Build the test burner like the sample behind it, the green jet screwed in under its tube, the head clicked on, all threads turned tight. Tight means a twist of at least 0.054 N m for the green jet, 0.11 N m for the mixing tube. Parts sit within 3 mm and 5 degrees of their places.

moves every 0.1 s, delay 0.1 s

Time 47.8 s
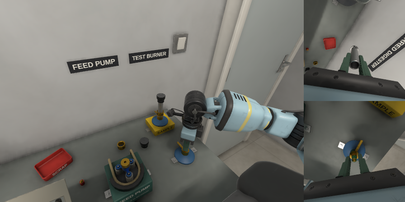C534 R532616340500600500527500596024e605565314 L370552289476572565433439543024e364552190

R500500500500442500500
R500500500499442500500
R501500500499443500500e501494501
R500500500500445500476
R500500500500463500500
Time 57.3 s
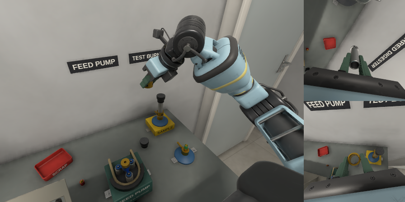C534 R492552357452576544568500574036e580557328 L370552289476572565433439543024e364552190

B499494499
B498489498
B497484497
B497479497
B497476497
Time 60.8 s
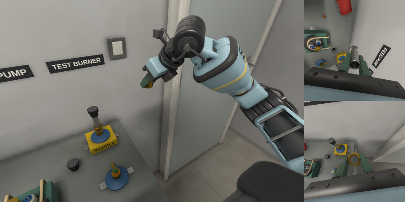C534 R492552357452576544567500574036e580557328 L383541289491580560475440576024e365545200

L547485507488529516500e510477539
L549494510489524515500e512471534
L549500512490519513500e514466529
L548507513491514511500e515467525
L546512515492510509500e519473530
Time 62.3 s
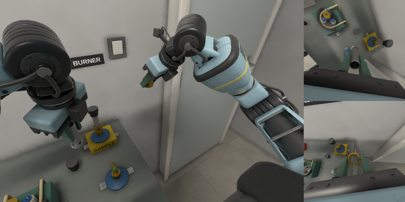C534 R492551357452576544567500574036e579557328 L452568310483597517510484598024e401523252

L527543510494479491500
L524543509494476490500
L519541507495476490500
L515536505496479491500
L510526503497484493500
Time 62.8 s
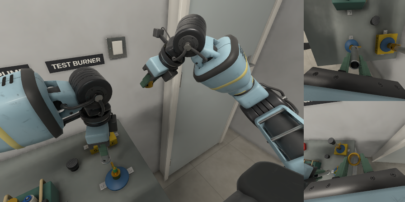C534 R492551357452576544567500574036e579557328 L464590314496600502467496594024e410537260

L506515502498489495500
L503506501
hold
L500500500500500500500
hold
hold
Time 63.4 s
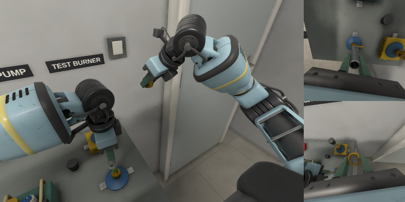C534 R492551357452576544567500574036e579557328 L465594315500600500458500591024e410541260

L501501500
L502504500
L502508500
L502512500500499500500
L501516500
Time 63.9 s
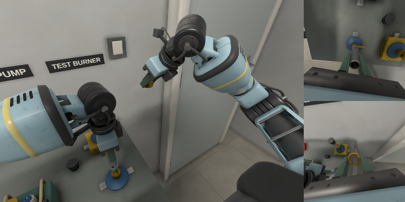C534 R492551357452576544567500574036e579557328 L466598315500600500457500590024e411543261

L500517500
L500515500
L500513499
L500508500
L500504500500504500500
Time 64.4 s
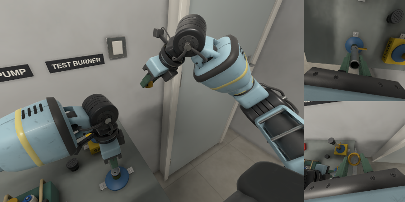C534 R492551357452576544567500574036e579557328 L466605315500600499457501590024e411547261

L500503498501525501500
L500503498501547501500
L500503498501558501500
L500503498501561501500
L500503498501561501500
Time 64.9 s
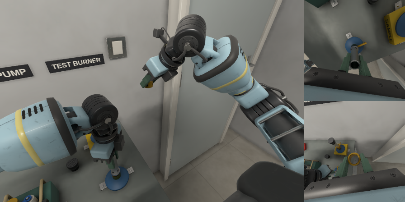C534 R492551357452576544567500574036e579557328 L466605315500600499534501594024e411547261

L499503498501561501500
L499503498501560501500
L499503498501559501500
L499503499501558501500e498498498
L499503499501558501500
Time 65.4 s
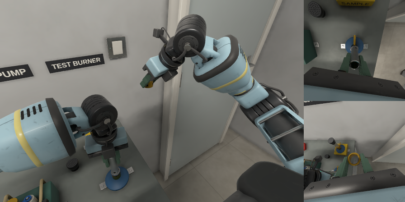C534 R492551357452576544567500574036e579557328 L466605315500600499599500513024e410546261

L499503499501558501500
L499503499501558500500
L499503499501558500500
L499503500501558501500
L499503500501558501500
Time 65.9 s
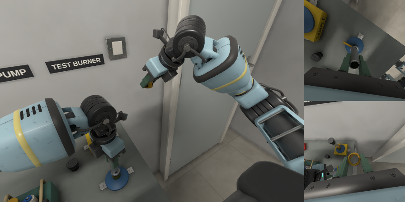C534 R492552357452576544567500574036e579557328 L465606315500600499560499420024e410546261

L500503500501558501500
L500503500501558501500
L500503500501558501500
L500503500501558501500
L500503500501558501500
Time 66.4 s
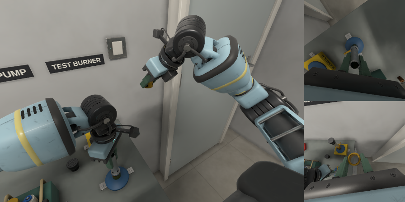C534 R492551357452576544567500574036e579557328 L465606315500600499459499409024e410547261

L501503500501559501500
L501503500501560501500
L501503500501561501500
L501503499501561501500
L501503499501561501500e499497499
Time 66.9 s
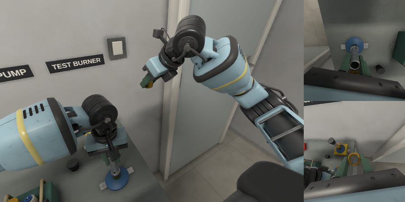C534 R492551357452576544567500574036e579557328 L466606316500600499401500484024e411547261

L501503499501561501500
L501503499501552501500
L501503499501529500500
L500503499
hold
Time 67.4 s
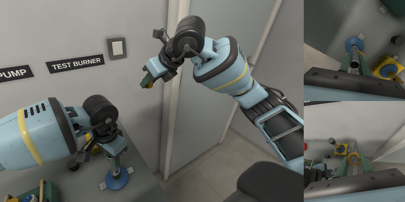C534 R491552357452576544567500574036e579557328 L466606316500600499420501560024e411546261

hold
L500504499501500500510
hold
hold
hold
L500499500501491500500
